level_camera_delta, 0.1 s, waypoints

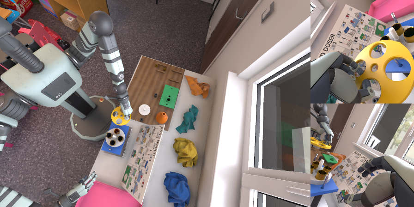R -256 823 -99, 27 75 60, 82 -51 27, 50, tips 13 8 105, 20 71 105, 5 71 105, -8 34 55. L -103 857 242, -8 100 -4, -48 0 88, 4, tips 15 -27 90, 15 -50 91, 5 -38 53, -8 -35 47. Base. Camera 1829, 9 93 35, 100 -10 0

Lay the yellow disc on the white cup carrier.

R500500501499501501501t500500500i500500500m500500500r500500499 L483497451499497502496t501494498i500504498m500500500r500501501 B500500500
